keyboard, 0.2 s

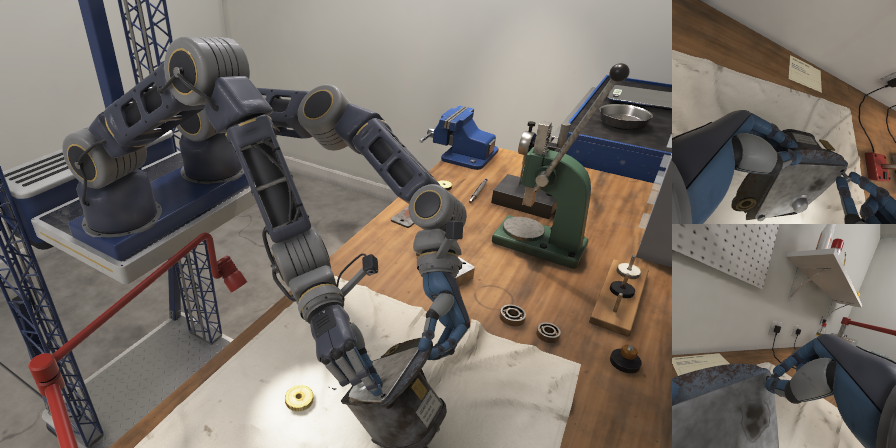R 44 543 467, 57 69 -45, -15 -45 -88, 0, tips 13 31 104, 13 49 105, 6 38 52, -8 36 47. L 124 548 536, -59 28 -76, -69 -66 30, 0, tips 14 -35 104, 17 -46 105, 5 -46 105, -11 -46 102. Camera 704, -1 54 84, 100 1 0

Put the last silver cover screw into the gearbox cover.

R> s1
